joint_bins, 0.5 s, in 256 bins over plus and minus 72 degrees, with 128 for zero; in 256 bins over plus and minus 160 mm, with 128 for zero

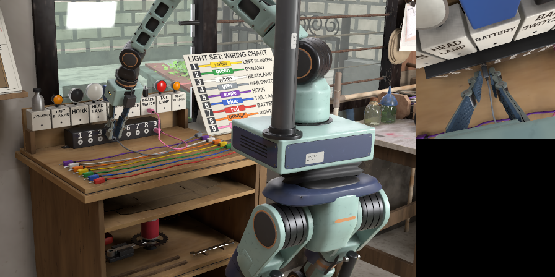R joints -33 45 -2 96 -28 17 49, 594 301 60, 42 8 -90, 16 -99 -1, 19. Torso joints 362. Camera -1146 883 530, 85 -45 -26, -46 -89 1

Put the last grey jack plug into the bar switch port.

125 107 128 141 131 137 129 35 128
